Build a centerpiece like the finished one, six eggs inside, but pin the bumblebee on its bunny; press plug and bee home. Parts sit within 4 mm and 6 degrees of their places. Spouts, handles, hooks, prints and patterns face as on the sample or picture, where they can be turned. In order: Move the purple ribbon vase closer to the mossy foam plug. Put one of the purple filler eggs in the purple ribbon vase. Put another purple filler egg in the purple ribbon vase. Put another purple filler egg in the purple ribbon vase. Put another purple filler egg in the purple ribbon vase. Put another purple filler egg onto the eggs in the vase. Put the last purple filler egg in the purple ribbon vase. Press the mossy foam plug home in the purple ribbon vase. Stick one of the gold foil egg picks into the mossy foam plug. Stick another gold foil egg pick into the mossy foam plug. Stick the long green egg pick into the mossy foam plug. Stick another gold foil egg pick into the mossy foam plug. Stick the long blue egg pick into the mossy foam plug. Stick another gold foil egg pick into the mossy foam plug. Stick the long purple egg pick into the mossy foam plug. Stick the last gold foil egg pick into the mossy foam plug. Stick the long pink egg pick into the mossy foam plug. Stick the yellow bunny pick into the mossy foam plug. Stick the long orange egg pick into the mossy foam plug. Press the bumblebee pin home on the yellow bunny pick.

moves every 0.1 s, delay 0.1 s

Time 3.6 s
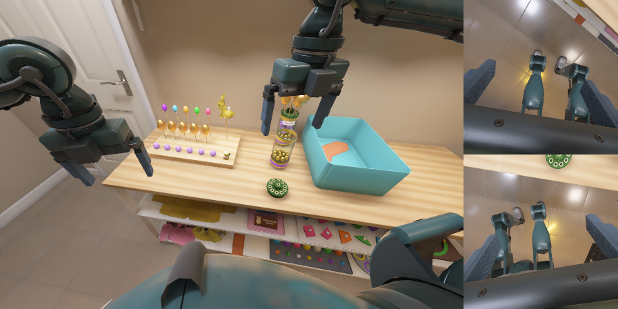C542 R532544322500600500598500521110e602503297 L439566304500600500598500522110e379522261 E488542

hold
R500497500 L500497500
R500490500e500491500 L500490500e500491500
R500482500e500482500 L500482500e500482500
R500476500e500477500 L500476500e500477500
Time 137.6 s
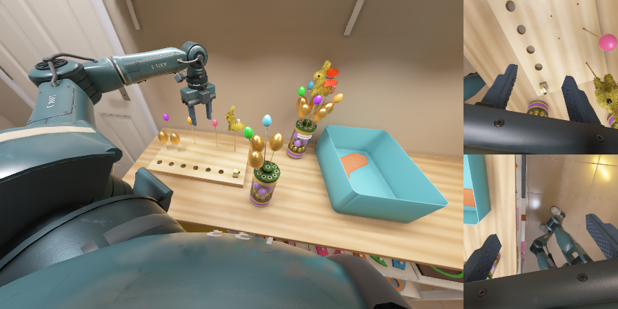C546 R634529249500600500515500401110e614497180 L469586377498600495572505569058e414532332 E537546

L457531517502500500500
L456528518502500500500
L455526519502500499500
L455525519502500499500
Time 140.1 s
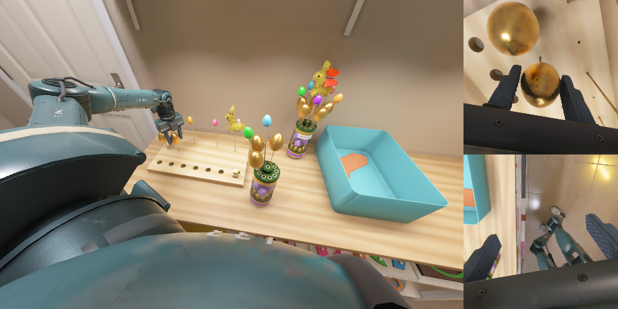C546 R634530249500600500515500401110e614497180 L432623393500600500572500569046e409540328 E537546

L500499500500500500494
hold
L500500500
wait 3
L500494500
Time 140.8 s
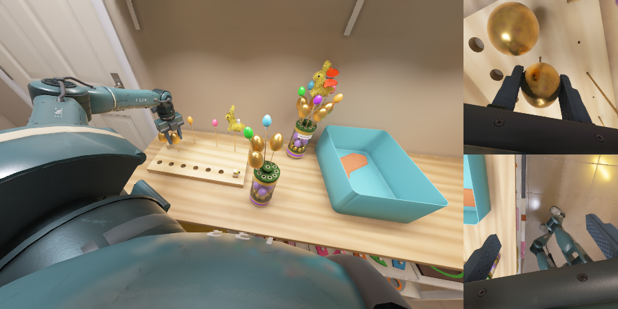C546 R634530249500600500515500401110e614497180 L432623393500600500573500569044e409540328 E537546

L500486500
L500478500
L501474499
L508476498
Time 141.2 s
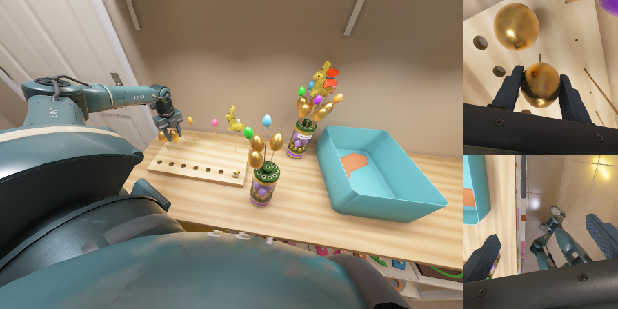C546 R634530249500600500515500401110e614497180 L432618393500600500573500569044e407539327 E537546

L516480496501499500500
L528479492502500500500
L537475487502500500500
L541472482
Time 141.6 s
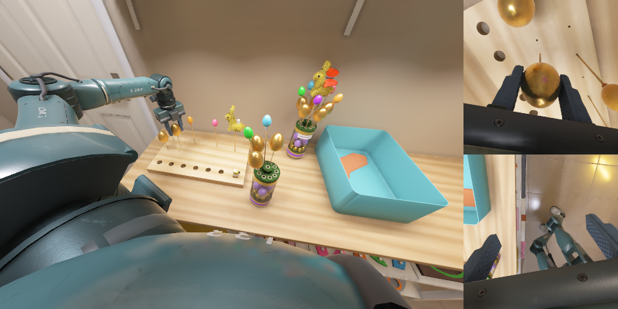C546 R634530249500600500515500401110e614497180 L439608391500600502572499569044e405537325 E537546

L541471478501500500500
L540471475501500500500
L538470473502500500500
L536469470
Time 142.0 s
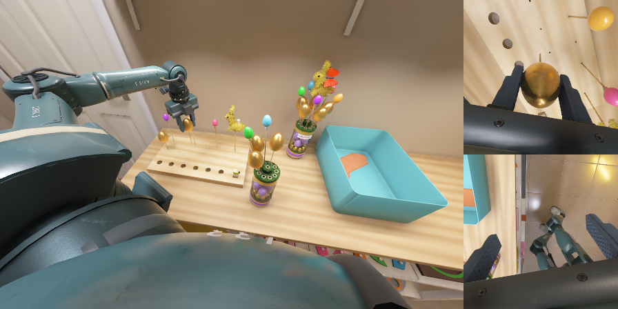C546 R634530249500600500515500401110e614497180 L456595382499600505572497569044e405536325 E537546

L534468467501500500500
L531469466501500500500
L529469465501500500500e508490505
L528469463501500500500
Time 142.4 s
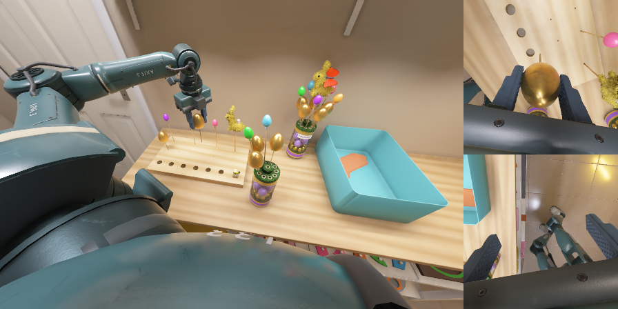C546 R634530249500600500515500401110e614497181 L471582368499600508572496569044e407534327 E537546

L527469461501500500500
L526470460501500500500
L525471460501500500500
L525472458502500500500
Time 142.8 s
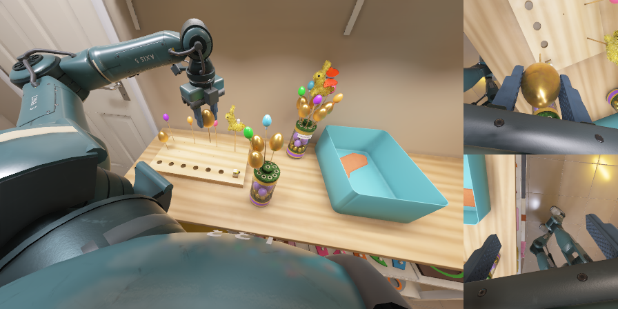C546 R634529249500600500515500401110e614497181 L482568352499599510572494569044e412529330 E537546

L524473457
L525476456501500500500e527474510
L526479455502500500500e532470509
L528483454502500500500
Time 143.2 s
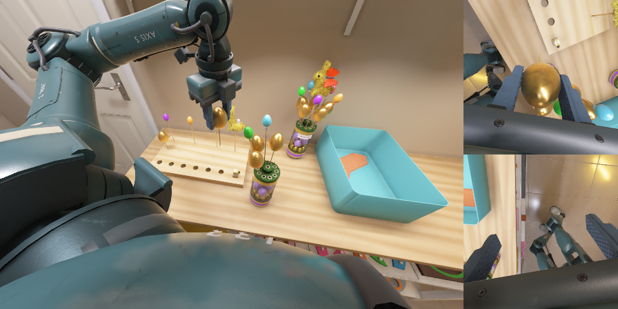C546 R634529249500600500515500401110e614497180 L493557333498599513572492569044e422520335 E537546

L530488455502500500500
L532496460502500500500
L534504465502500500500
L535514474502500500500
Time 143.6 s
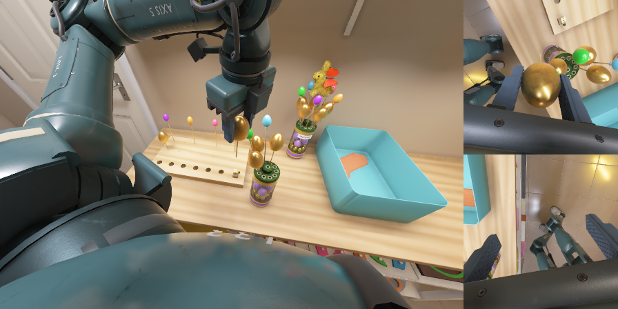C546 R634530249500600500515500401110e614497180 L505552315497598518572489568044e440508338 E537546

L536523483502500500500e547493501
L537531495502500500500e543501501
L536536504502500500500e538510502
L531536513502500500500e528516504
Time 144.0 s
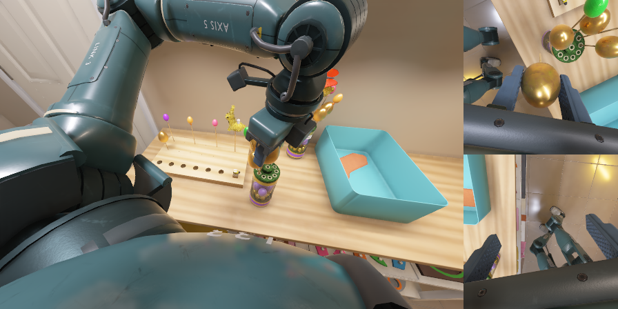C546 R634530249500600500515500401110e614497181 L520561307496598521572488568044e462505339 E537546

L524531520502500499500e517516504
L514521520502501499500
L505511516
L501504509
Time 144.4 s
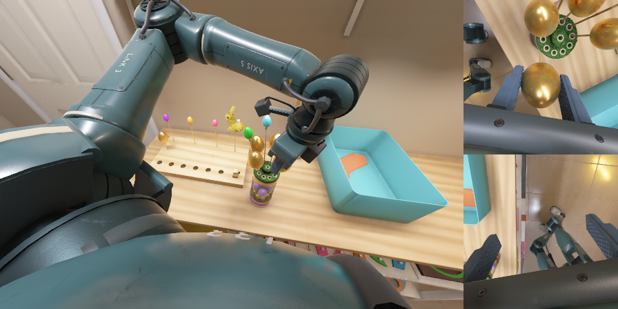C546 R634530249500600500515500401110e614497180 L531573313496597524573486567044e470511340 E537546

hold
hold
hold
L500503502
L500507503501500499500
